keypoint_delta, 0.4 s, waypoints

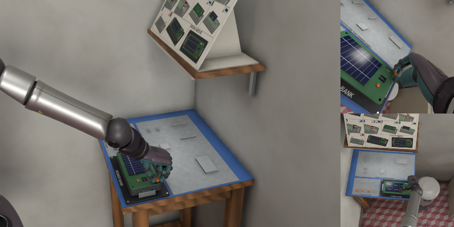R -36 720 952, 4 100 3, 87 -5 48, 6, tips 15 35 124, 24 56 125, 6 56 125, -10 42 58, -22 41 53. Base. Camera 771, 0 47 89, 100 0 0

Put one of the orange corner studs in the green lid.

R500500500t499499500i500501500m500501500r500501500l500500500 B500500500
